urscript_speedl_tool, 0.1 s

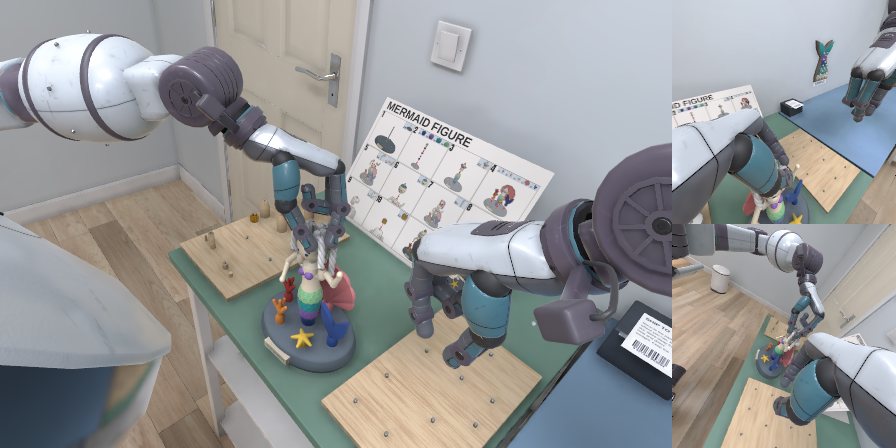R 134 337 268, 1 100 -2, -52 2 86, 8, tips 21 38 153, 23 78 155, 9 54 92. L 6 370 455, 22 88 -43, -94 7 -33, 0, tips 21 -44 153, 25 -73 155, 9 -56 78. Camera 609, 5 60 80, 100 -8 0

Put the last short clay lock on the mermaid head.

speedl(in_tool([0.000, 0.000, 0.000, 0.00, 0.00, 0.00]), a=5) # right
rq_move(239) # right
set_thumb([0.000, 0.000, 0.000]) # right
set_index([0.000, 0.000, 0.000]) # right
set_middle([0.000, 0.000, 0.000]) # right
speedl(in_tool([0.014, -0.006, -0.030, -0.16, -0.09, -0.03]), a=5) # left
rq_move(239) # left
set_thumb([0.005, 0.045, 0.001]) # left
set_index([-0.005, -0.049, 0.001]) # left
set_middle([0.000, 0.000, 0.016]) # left
